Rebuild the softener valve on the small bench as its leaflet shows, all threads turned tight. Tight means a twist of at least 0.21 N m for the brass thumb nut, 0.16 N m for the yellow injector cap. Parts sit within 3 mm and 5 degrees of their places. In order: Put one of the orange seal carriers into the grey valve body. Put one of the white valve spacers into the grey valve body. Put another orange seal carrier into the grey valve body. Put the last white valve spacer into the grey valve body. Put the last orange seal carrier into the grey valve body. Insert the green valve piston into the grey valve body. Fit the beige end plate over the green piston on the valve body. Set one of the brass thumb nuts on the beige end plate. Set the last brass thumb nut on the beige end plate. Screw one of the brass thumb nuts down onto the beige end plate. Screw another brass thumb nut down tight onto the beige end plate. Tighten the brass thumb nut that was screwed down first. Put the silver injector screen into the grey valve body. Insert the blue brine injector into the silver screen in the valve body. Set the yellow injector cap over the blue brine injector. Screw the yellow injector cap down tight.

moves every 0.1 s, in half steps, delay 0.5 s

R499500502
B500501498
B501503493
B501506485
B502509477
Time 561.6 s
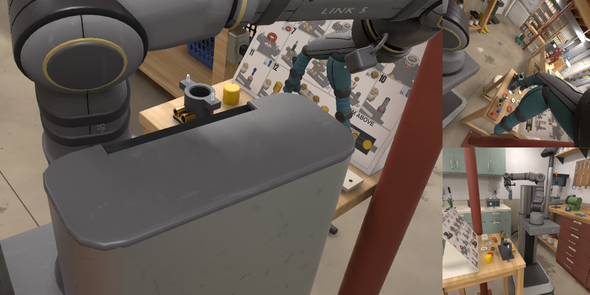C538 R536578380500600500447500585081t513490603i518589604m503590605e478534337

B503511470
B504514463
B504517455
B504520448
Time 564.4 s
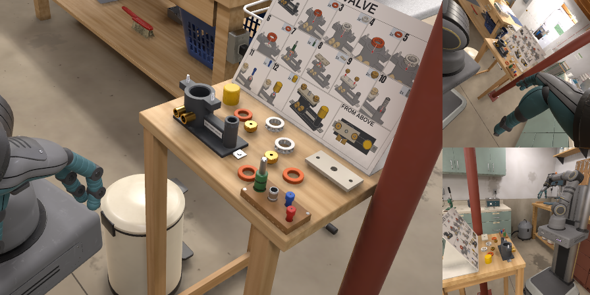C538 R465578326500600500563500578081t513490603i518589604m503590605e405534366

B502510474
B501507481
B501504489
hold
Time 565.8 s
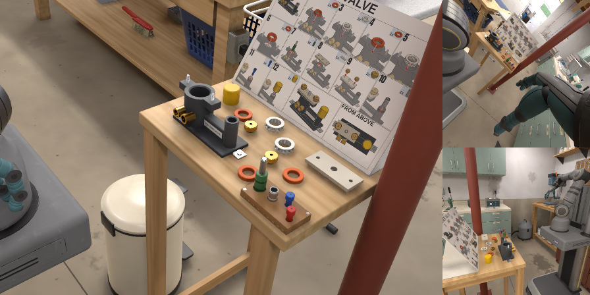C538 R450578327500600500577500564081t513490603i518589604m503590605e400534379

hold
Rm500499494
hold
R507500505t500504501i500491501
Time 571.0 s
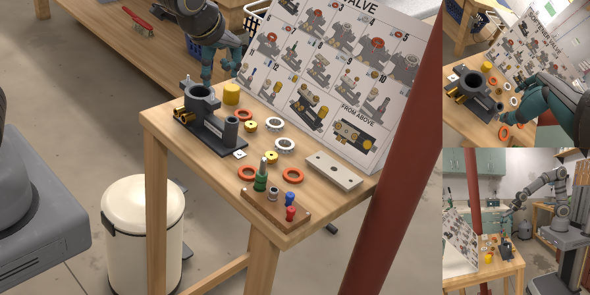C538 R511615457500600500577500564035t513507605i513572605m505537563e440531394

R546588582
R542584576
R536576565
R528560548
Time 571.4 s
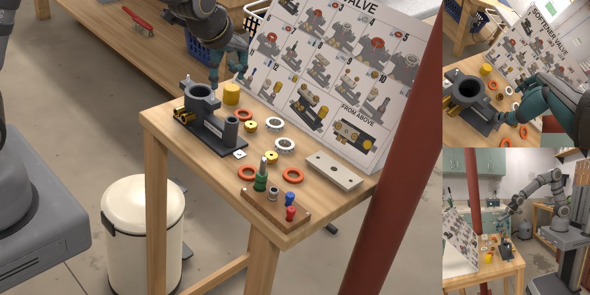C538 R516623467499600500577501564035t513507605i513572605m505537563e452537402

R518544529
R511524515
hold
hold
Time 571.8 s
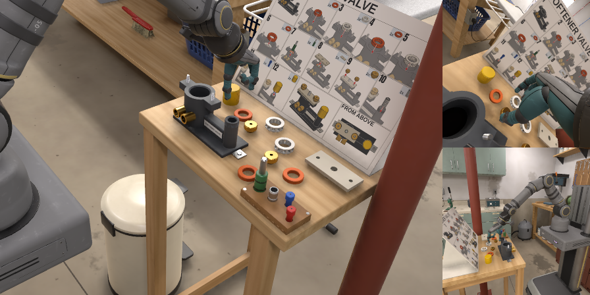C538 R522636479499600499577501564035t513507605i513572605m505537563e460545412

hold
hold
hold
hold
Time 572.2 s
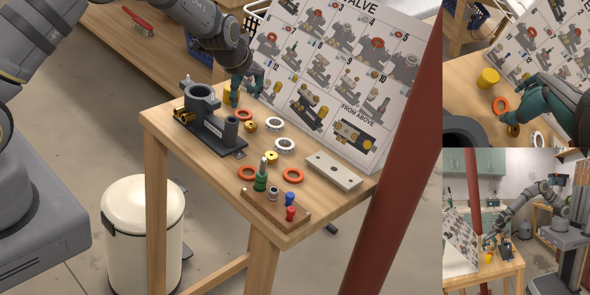C538 R526644486500600500577500563035t513507605i513572605m505537563e464553419

R501502498
R499506497
R499510497
R499512497
R501514498
R501514498
R501514498
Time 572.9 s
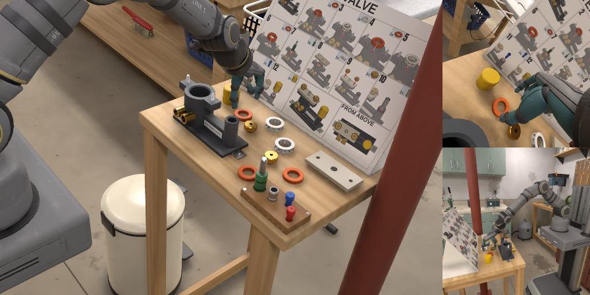C538 R526645486500600500577500563035t513507605i513572605m505537563e464553419

R501512498
R501514498
R500514500
R500514500
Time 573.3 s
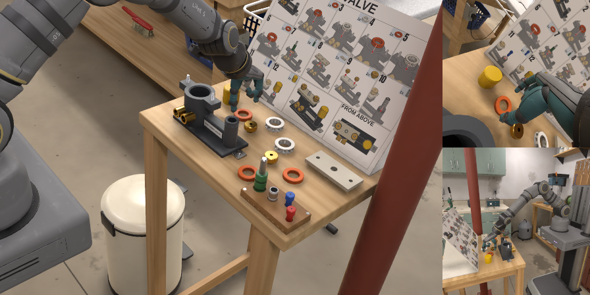C538 R526647485500600500577500564035t513507605i513572605m505537563e464554420

R500512500500502500500
R501512498
R501510498
R501508498
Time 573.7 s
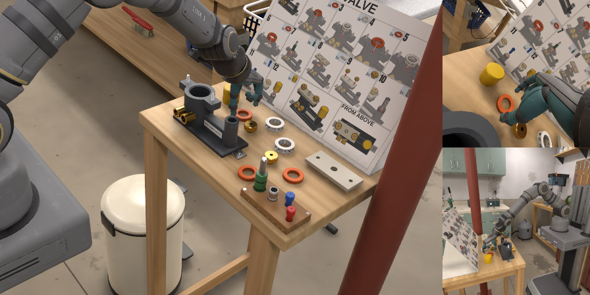C538 R526650485500600500577500564035t513507605i513572605m505537563e464555421

R500508500
R500508500
R500508500
R501508498
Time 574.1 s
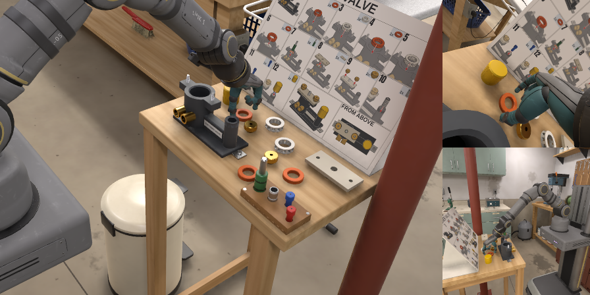C538 R526652485500600500578500563035t513507605i513572605m505537563e464557422

R501500498
hold
hold
hold
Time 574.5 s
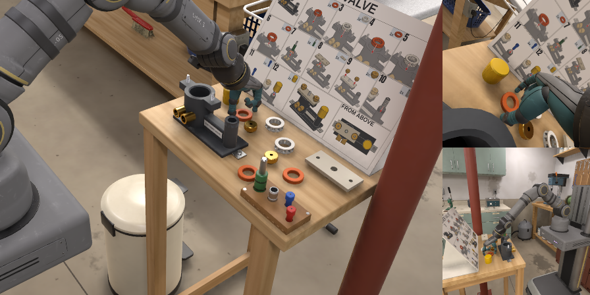C538 R526653485500600500578500563035t513507605i513572605m505537563e465557423

Rt500500499
hold
Rt500504500i500496500
Rt500509500i500490500
Rt500503500i500498500
Rt500506500i500495500m500500499
Rt500510499i500491499m500500497
Rt501511499i501489499
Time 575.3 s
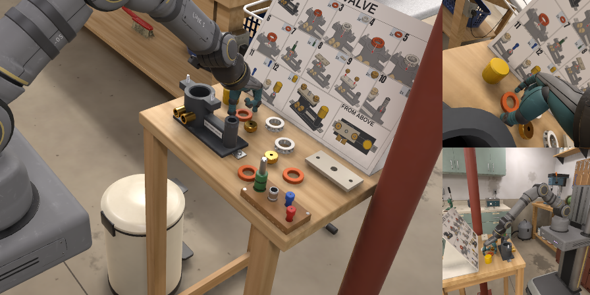C538 R526653485500600500578500563035t513507604i513572605m505537563e464557423

R500496500t500511499i501489499m500500497
R500486500502500501500t500511498m500500497
R499468497504500502500i501489498
R495444496507500505500t501511498m500500497
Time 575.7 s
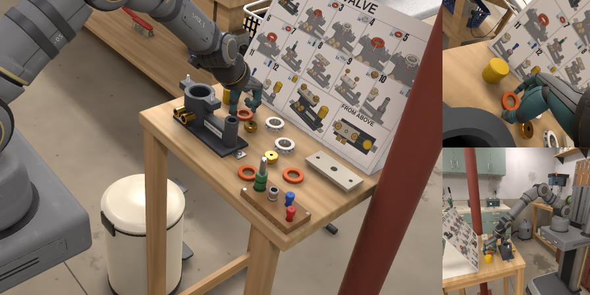C538 R526653485500600500578500563025t513514604i513566605m505537562e464557423

R488422493510500508500
R472406488513500510500
R454402481515500511500m500500498
R429412473514500512500
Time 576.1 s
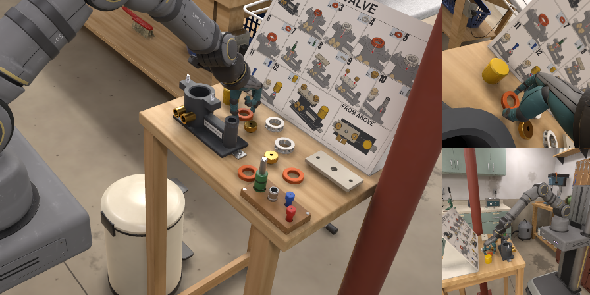C538 R526652485500600500578500563022t513516604i513564605m505537559e464557423

R414432467512498512500
R408458466512498512500m500501498
R416482467512500512500
R436502476512500512500
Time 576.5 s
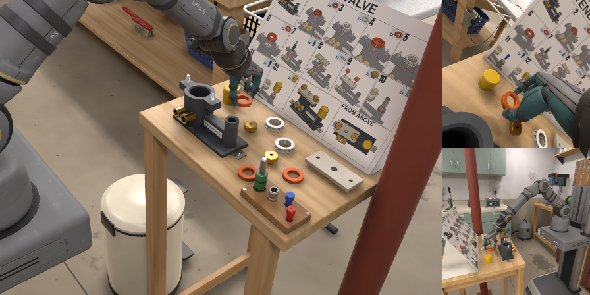C538 R524641485496600505578500563022t513516604i513564605m505537556e464550415

R459510483511500511500
R480510492
hold
hold
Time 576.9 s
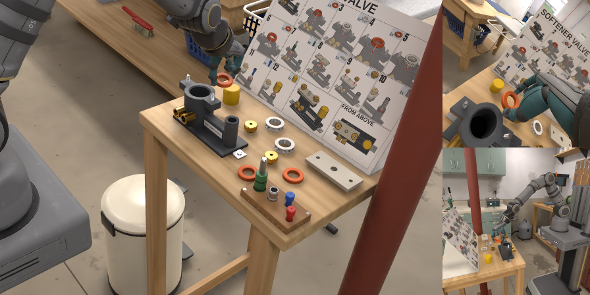C538 R509628479490598514578499563022t513516604i513564605m505537553e454538402

hold
hold
hold
hold
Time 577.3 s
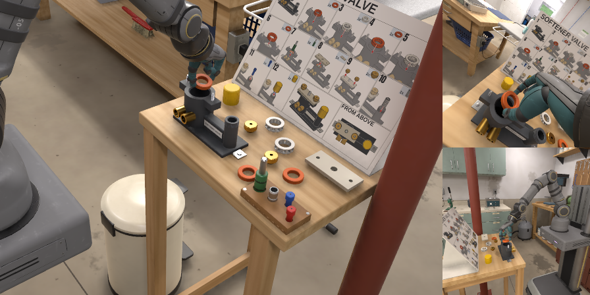C538 R502629477485597520578499563023t513516604i513564605m505538553e454537398

R501508498
R502516496
R502522496
R502520496
R501514498
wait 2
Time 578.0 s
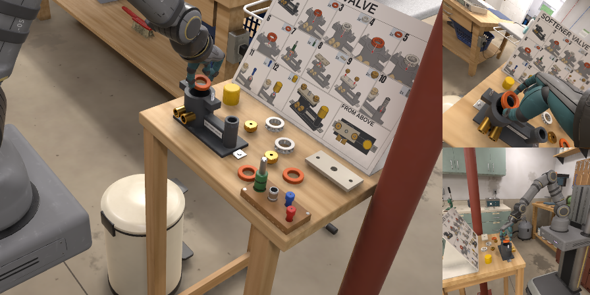C538 R501629477484597520578500563023t513516604i513564605m505538553e454537398

hold
Rt501506499i500495499
Rt500501500i500499500
Rt500499500i500501500
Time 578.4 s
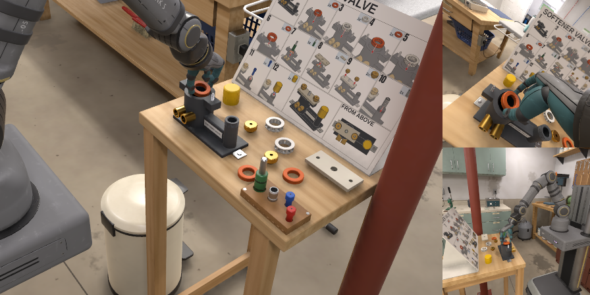C538 R501633476484597520578500563023t513516604i513564605m505538553e456538399

Rt500498500i500501500
Rt500497500i500501500
Rt500496500i500502500
Rt500492500i500505500m500499504
Rt500491500i500504500m500500505
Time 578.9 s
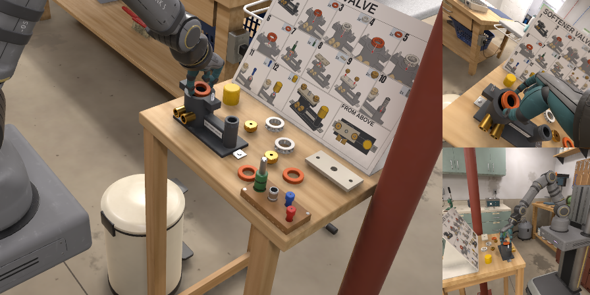C538 R501633476484597520578500563024t513516604i513566605m505538553e456538399

Rt500492500i500501500m500500505
Rt500497500m500500505
Rt500501500m500499504
Rm500499503
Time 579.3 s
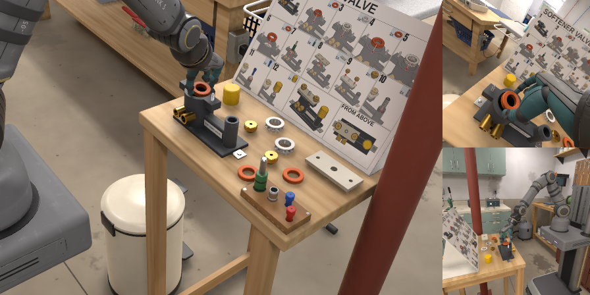C538 R501633476484597520578500563026t513514604i513568605m505538553e456538399

Rm500500502
hold
hold
R505486498i500501500
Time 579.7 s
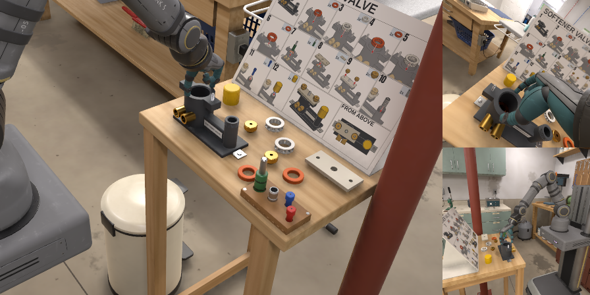C538 R501633476484597520578500563035t513507604i513570605m505537560e456538399

R510474496499500497500
R533462488495502496500
R556460480492502494500
R587476469490502494500
R608496460489502491500
R616518455489502491500
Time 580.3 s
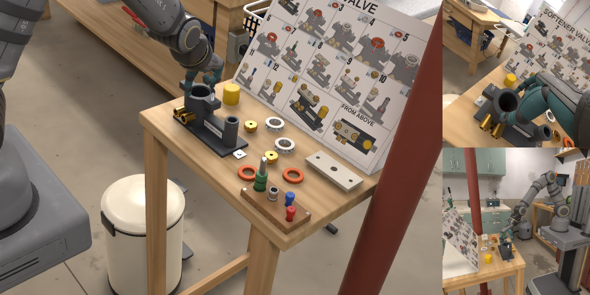C538 R502632476484597520578500563033t513508604i513570605m505537562e455537398

R619532454489502491500
R616544455489502491500
R611554457487502490500
R597560465487502490500
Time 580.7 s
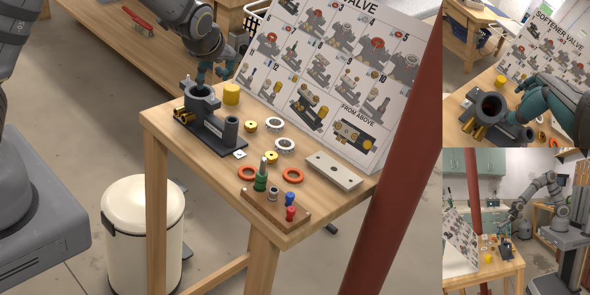C538 R509627473487598516578500562034t513508604i513571605m505537562e456537397

R580562470489502489500
R554554479489502489500
R533542488490502492500
R515524495
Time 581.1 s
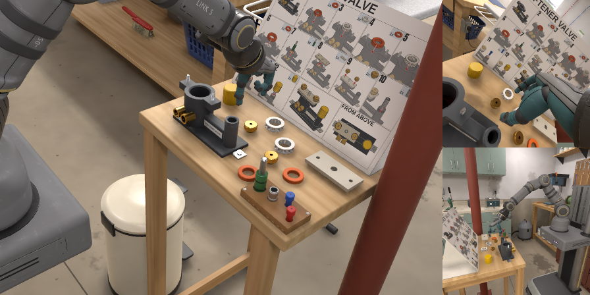C538 R532632465493599509579500561034t513508604i513571605m505537562e469546397

R505512498497502497500
hold
hold
R500498500
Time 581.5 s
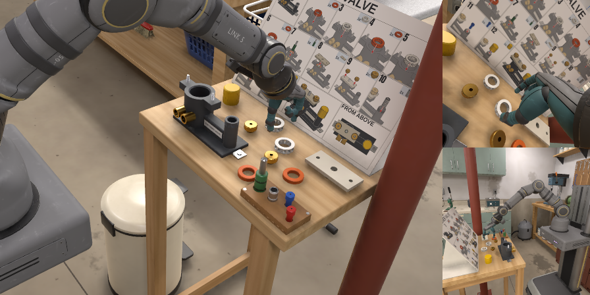C538 R544641460498600503579500561034t513508604i513571605m505537562e474553399

hold
hold
hold
hold
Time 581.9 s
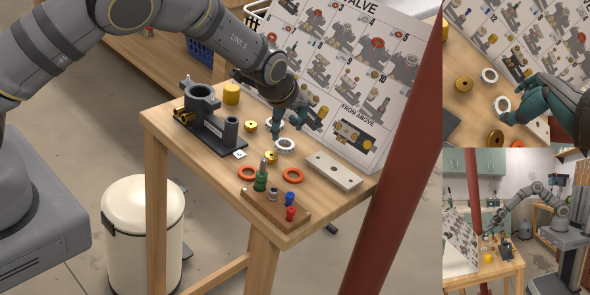C538 R546645459500600500580500560034t513508604i513571605m505537562e475554402

hold
R500516500
R500532500
R500542500
R500540500
R500526500
hold
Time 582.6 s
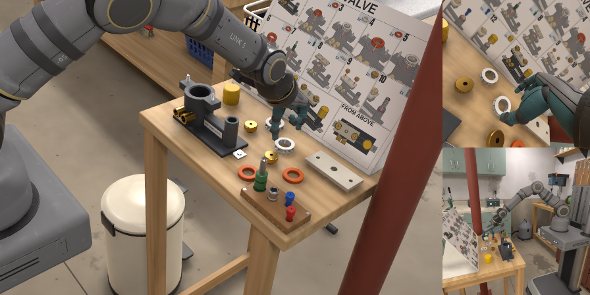C538 R546645459500600500580500560034t513508604i513571605m505537562e475554402

hold
hold
hold
hold
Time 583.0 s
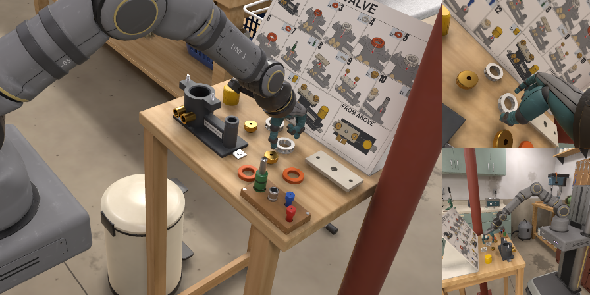C538 R546651459500600500580500560034t513508604i513571605m505537562e476557404

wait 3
Rt500506500i500494500
Rt500511500i500489500
Rt500504500i500496500
Ri500499500
Rt500502500i501496500
Rt500507499i501491499m500500498
Rt500509499i501490499m500500497
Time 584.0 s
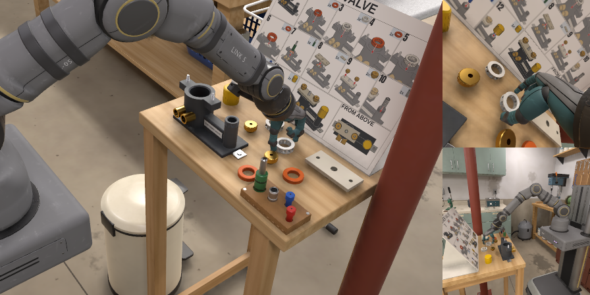C538 R546652459500600500580500560029t513511604i513568605m505537562e476558404

Rt500509499
R497492501t501511498i501490498m500500497
R492480503
R479462509501500503500m500500497
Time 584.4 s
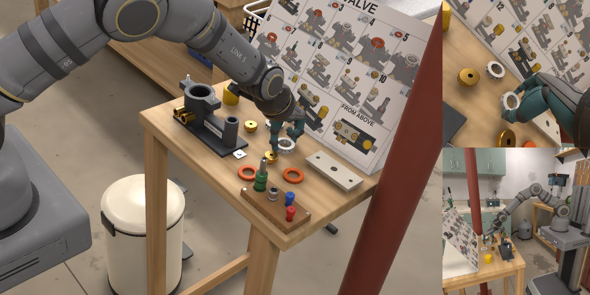C538 R546652459500600500580500560024t513513604i513563605m505537562e476558404

R458442517503500503500t501508499i501492499
R433428526505500504500t501505500i500495500m500500498
R413420533505500504500
R400418538505500504500t500504500i500495499
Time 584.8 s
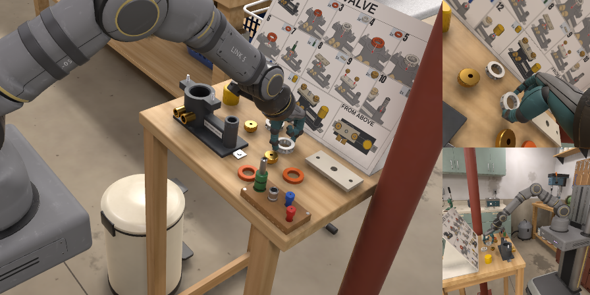C538 R546651459500600500580500560023t513514604i513563605m505537558e476557404

R394420541505500504500t500506500i500494499
R389426543505500504500t500507499i500493499
R386434546505500504500t500509499
R388452545504500506500i501492499m500501499
